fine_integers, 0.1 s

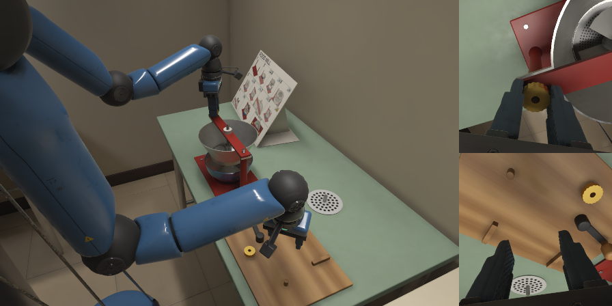R 489 -299 121, 25 16 -95, -54 84 0, 52. L 620 216 207, 1 0 -100, -68 -74 0, 29. Base. Camera 108 -618 721, 46 67 -58, 82 -58 -2
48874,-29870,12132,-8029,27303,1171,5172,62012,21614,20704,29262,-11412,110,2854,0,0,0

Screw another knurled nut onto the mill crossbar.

46912,-26171,10085,-12178,27198,1045,5172,62019,21636,20497,29270,-11409,113,0,5,0,-1
